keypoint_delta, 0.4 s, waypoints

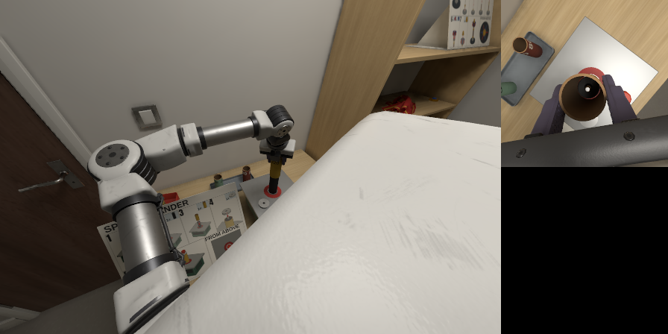R 101 403 501, 12 91 39, 96 -1 -28, 43. Base. Camera 705, 0 66 75, 100 0 0

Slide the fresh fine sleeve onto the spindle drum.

R500554500504499498495499500 B500500500
